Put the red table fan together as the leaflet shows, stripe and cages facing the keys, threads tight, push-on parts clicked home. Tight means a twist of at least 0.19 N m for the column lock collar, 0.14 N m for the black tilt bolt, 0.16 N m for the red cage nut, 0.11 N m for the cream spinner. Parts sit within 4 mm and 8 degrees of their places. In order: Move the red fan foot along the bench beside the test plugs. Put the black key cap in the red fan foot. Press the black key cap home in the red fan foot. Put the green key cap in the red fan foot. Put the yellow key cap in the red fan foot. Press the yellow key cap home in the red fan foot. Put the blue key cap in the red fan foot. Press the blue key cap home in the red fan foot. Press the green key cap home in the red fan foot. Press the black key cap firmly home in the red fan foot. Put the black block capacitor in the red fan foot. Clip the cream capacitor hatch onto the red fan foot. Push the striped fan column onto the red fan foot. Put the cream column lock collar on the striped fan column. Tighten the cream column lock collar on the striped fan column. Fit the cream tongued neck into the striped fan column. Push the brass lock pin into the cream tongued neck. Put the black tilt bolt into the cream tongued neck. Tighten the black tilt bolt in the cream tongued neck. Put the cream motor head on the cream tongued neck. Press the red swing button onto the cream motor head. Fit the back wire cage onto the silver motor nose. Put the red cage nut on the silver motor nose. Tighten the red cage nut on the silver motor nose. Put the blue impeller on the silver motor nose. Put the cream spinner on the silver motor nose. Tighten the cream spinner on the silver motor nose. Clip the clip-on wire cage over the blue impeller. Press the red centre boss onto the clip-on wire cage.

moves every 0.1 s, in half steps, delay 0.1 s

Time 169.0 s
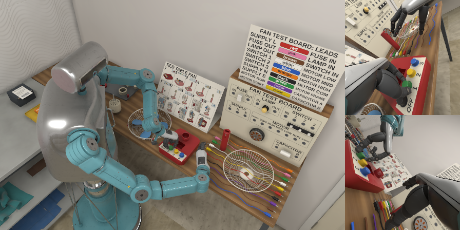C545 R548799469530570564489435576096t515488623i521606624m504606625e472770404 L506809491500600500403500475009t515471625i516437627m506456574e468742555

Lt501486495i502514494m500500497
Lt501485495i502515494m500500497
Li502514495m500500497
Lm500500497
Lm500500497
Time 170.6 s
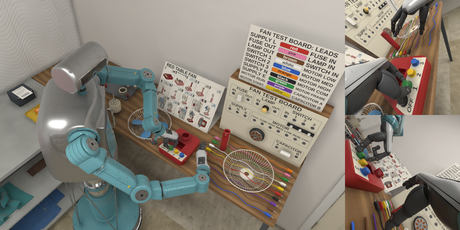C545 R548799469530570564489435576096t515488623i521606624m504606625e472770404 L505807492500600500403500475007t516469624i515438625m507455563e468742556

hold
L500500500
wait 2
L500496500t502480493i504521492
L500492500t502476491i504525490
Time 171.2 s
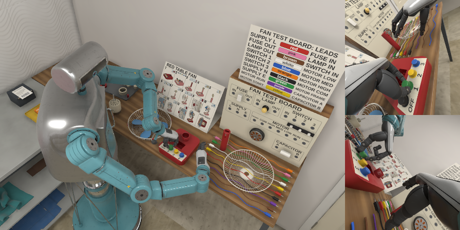C545 R548799469530570564489435576096t515488623i521606624m504606625e472770404 L505807492500600500403500475007t515469624i516438625m507455563e468741556

L500496500i504525489
L500504500t503476491i499525489
L500514500t509477492
L499518499t512477492
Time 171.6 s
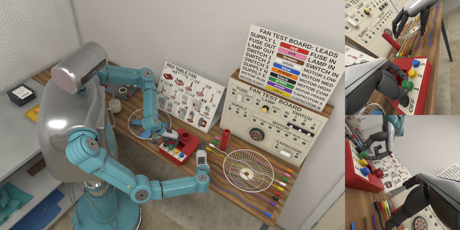C545 R548799469530570564489435576096t515488623i521606624m504606625e472770404 L505808492500600500403500475005t509468623i521440625m507455563e468742556

L500518500t513476491
L500516500
L500512500
Le501498496
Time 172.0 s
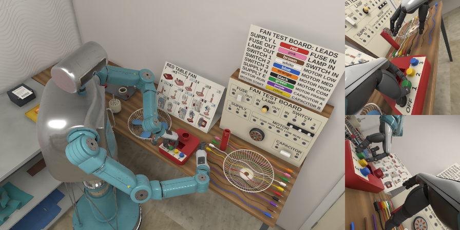C545 R548799470530570564489435576096t515488623i521606624m504606625e472770404 L506809492501600500403501475006t514469624i520440625m507455563e467743555

L499512501
Lt509475490
hold
Lt510475490
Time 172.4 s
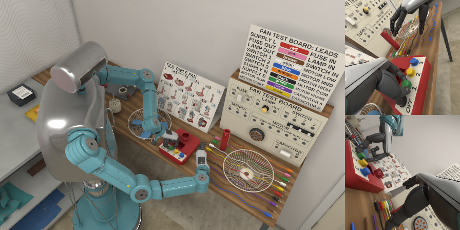C545 R548799470530570564489435576096t515488623i521606624m504606625e472770404 L506809492501600500403501476006t514469624i520440625m507455563e468742555

hold
hold
L499506501
L499500501t508481494i500520492
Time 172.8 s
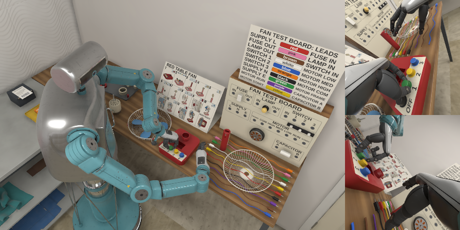C545 R548799470530570564489435576096t515488623i521606624m504606625e472770404 L506809492501600500403501476007t516469624i520440625m507455563e468742555

L500498500t501493498i499507498
Lt497500500i500500499
Lt497501500i500499500
Lt499501500i501499500
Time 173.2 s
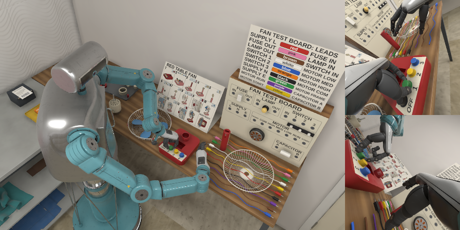C545 R548799469530570564489435576096t515488623i521606624m504606625e472770404 L506809492500600500403500475010t515471624i520438625m507455563e468742555

Lt500502500i500499500
Lt500505500i500495500m500500502
Lt500507500i498492500m500501505
Lt500504500i497493500m500502507
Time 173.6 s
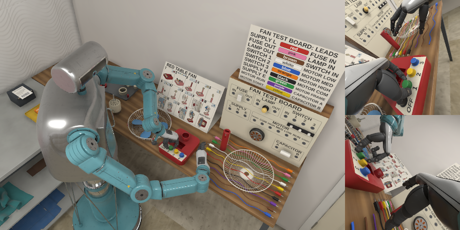C545 R548799469530570564489435576096t515488623i521606624m504606625e472770404 L506809492500600500403500475017t515476624i519433626m507455565e468742555

Li497497500m500501507
Li497499500m500500506
hold
hold
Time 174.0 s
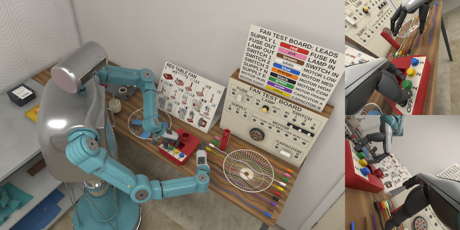C545 R548799469530570564489435576096t515488623i521606624m504606625e472770404 L506809492500600500403500475020t515478624i515429626m507456574e468742555

hold
hold
L500502500
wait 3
L500482500
L500464500
